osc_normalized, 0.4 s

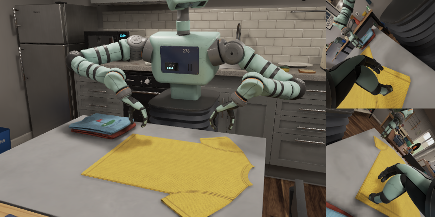R 395 -87 862, 0 0 -100, 17 98 0, 44, tips 13 11 104, 18 68 105, 4 68 105. L 322 247 863, 0 0 -100, -9 100 0, 44, tips 12 -11 104, 18 -68 105, 4 -68 105. Base. Camera 1370 388 1242, -90 -34 -28, -35 94 0

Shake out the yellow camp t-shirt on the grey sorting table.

[-0.002, 0.006, -0.040, 0.000, 0.000, 0.000, -0.10, 0.000, 0.000, 0.000, 0.000, 0.000, 0.000, 0.000, 0.000, 0.000, -0.008, 0.004, -0.037, 0.000, 0.000, 0.000, -0.10, 0.000, 0.000, 0.000, 0.000, 0.000, 0.000, 0.000, 0.000, 0.000, 0.000, 0.000, 0.000]
